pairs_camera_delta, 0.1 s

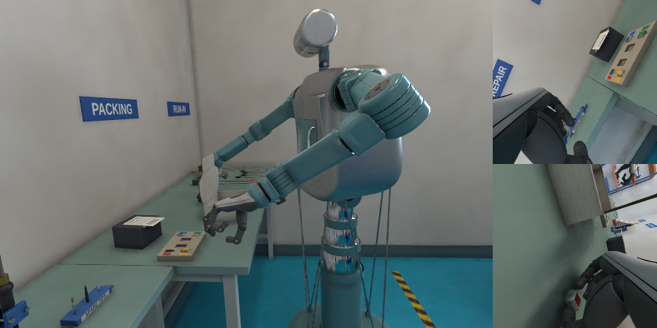R -229 183 1461, -41 90 15, 1 17 -99, 19, tips 17 24 107, 17 71 108, 6 44 74. L -67 189 731, -32 94 -8, 93 30 -23, 16, tips 17 -25 106, 17 -68 108, 7 -43 74. Base. Camera 421, -6 -98 -17

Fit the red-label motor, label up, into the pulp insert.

R: position x=-2 y=+6 z=+1 rotation rx=+0.2 ry=+0.1 rz=+0.1 grip=+1 thumb thumb_x=+0 thumb_y=+0 thumb_z=+0 index index_x=+0 index_y=+0 index_z=-1 middle middle_x=+0 middle_y=+0 middle_z=+0 | L: position x=+0 y=+0 z=+0 grip=+1 thumb thumb_x=+0 thumb_y=+1 thumb_z=+0 index index_x=+0 index_y=+0 index_z=+0 middle middle_x=+0 middle_y=+0 middle_z=+0 | base forward=+0 left=+0 turn_left=+0.0
